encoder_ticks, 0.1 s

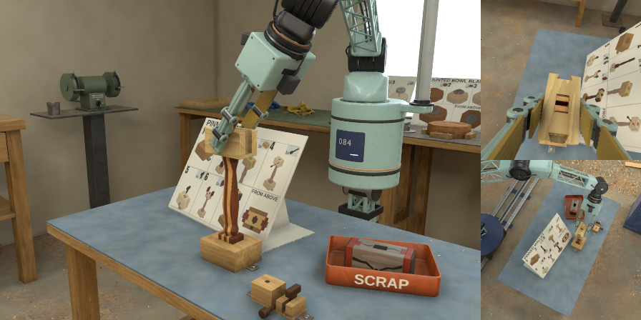R joints -22 65 45 -33 85 -61, 1020 198 283, 0 -58 -81, -100 0 0, 55. Torso joints 165. Base. Camera 1706 853 463, -72 -66 -23, -68 74 0
1801,2793,2563,1674,3017,1358,55,165,0,0,2048

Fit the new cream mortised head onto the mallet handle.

1801,2793,2562,1674,3017,1358,76,165,0,0,2048
